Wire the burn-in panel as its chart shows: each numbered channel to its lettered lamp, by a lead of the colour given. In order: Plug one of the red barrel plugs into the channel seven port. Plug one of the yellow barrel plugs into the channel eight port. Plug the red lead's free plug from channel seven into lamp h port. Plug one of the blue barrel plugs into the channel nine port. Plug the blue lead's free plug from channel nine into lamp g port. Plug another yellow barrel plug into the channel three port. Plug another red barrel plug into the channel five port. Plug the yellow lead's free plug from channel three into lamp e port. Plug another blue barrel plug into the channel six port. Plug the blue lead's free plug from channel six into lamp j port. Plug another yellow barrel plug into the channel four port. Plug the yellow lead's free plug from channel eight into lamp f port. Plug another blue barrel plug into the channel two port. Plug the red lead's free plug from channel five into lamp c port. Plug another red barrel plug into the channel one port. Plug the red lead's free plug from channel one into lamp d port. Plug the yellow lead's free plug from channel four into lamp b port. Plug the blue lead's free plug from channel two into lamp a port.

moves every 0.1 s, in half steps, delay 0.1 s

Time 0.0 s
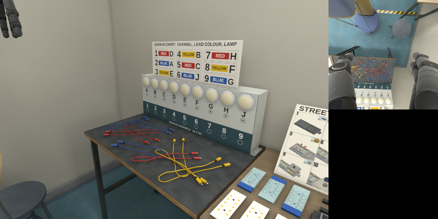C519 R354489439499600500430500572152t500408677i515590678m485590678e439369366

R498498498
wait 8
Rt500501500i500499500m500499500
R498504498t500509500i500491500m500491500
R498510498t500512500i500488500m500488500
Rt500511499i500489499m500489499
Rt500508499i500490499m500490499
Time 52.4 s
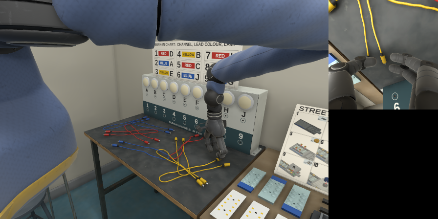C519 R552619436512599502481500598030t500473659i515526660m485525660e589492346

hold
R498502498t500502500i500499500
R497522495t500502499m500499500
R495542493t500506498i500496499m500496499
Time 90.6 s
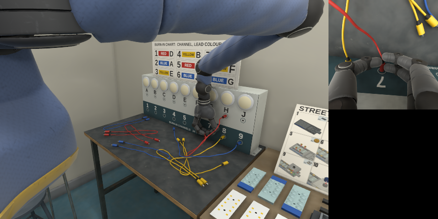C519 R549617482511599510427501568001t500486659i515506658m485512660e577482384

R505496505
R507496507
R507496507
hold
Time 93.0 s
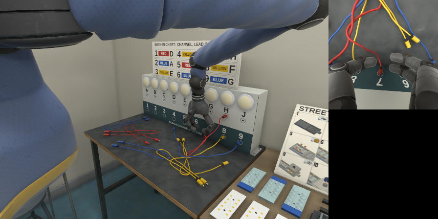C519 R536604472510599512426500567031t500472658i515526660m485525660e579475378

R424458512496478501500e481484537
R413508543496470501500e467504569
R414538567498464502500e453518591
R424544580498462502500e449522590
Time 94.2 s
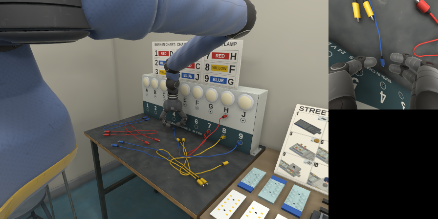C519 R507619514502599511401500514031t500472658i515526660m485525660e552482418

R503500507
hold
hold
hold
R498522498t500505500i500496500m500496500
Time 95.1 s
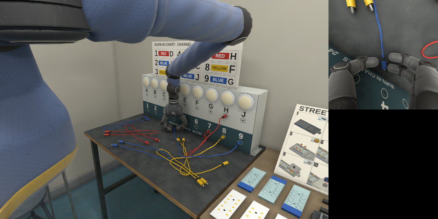C519 R507628515502599512401500514020t500478658i515520659m485521660e550489420

R498508498t500503498i500497499m500497498
R500508498t500507496i500494499m500493497
Rt500509496i500493499m500492497
Rt500508496i500492499m500493497
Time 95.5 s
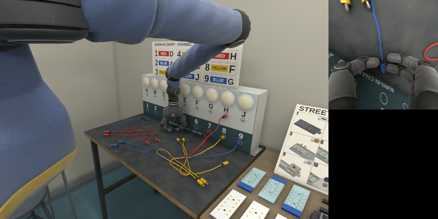C519 R507629515501599512401500514012t500482656i515517657m485516658e550490420

Rt500506498i500493499m500494498
Rt500506498i500494500m500494498
Rt500506498i500495500m500493499
R503494496t500507497i500495500
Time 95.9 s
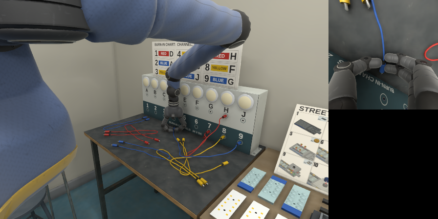C519 R507629515501599512401500514004t500486655i515511656m485514657e550490420

R503486496t500508497i500495500m500492498
R500476498i500495499m500491497
R496466499t500506497i500497500m500493498e500482502
R496464497t500503499i500499501m500495500e500478502
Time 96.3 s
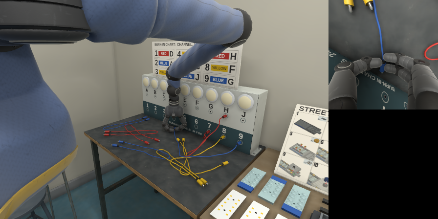C519 R508625515502599512401500514002t500486657i515509658m485513659e551487419

R496468497m500495499
R498478500t500504498
Ri500498499m500495498
Rt500505497
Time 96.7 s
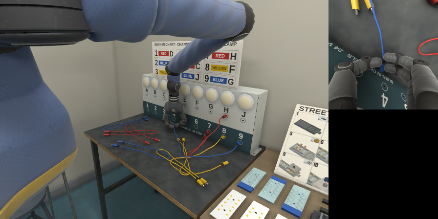C519 R508621515502599512401500514003t500486658i515509659m485513660e552484419

hold
R498496498
R501480482
R505458462
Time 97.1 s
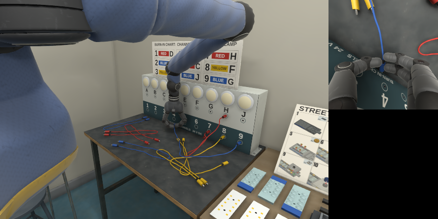C519 R508621515502599512401500514003t500486658i515509659m485513660e553483418

R509432441
R514416423t500506497i500498499m500494498
R516408413t500507496i500497498m500493497e554448429
R516404412t500508496i500496498m500492497e550446426
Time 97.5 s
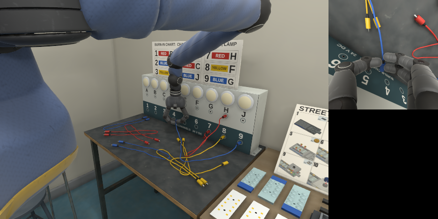C519 R511604499502599513401500514003t500486658i515509658m485513660e564473404

R516402413498502500500t500509495i500495498m500491496e547448423
R514404411498506500500t500510494i500494497m500490495e543452421
R514404411498518502500t500512493i500493497m500489495e539456420
R518408412498530502500m500488495e535460421
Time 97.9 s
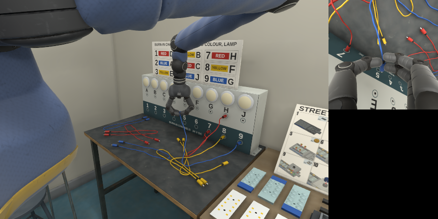C519 R515586482503599514402500518002t500486658i515508658m485513660e574462386

R531428410496538499500
R544456415496542499500t500512493i500494497
R556516449498544500500m500487494
R563570491498542500500
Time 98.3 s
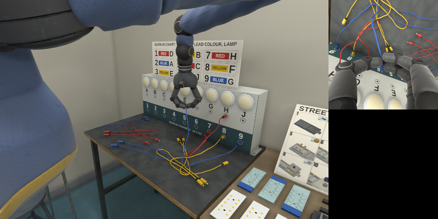C519 R523574464506599513410500544001t500487659i515507658m485513661e581460370

R569576533496538499500e498538520
R575544559498530498500e490520531
R566514561500518498500e491510525
R550500548502508498500e492506519
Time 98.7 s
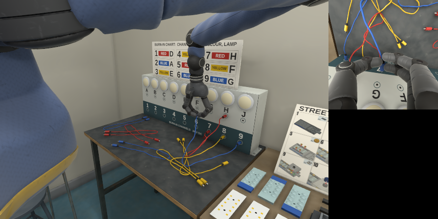C519 R540587474509599509425501566001t500486659i515507658m485513661e580465375

R531494530
R516494515
R505494507m500488494
Rt500508495i500497499m500491496
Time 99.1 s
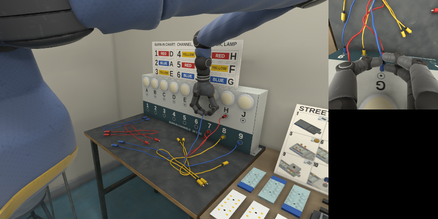C519 R545587478509599509426500567000t500487659i515506658m485513661e579465377

R498498500500500498500t500507496i500499500m500492497
hold
Ri500498499
R502496502503500496500
